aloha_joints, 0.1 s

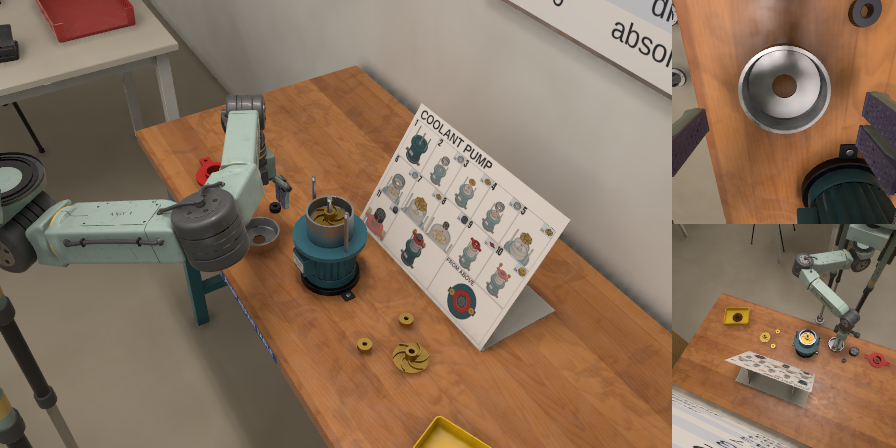R joints 44 104 -91 116 -77 83 -26, 648 110 836, 0 0 -100, 99 12 0, 111. Torso joints 613. Base. Camera 393 -960 1809, 28 68 -68, 93 -38 0
[0.770, 1.823, -1.592, 2.031, -1.351, 1.443, -0.446, 0.92, 0.613, 0.000, 0.000, 0.000]

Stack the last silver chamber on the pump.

[0.766, 1.809, -1.616, 2.034, -1.375, 1.428, -0.442, 0.85, 0.613, 0.000, 0.000, 0.000]
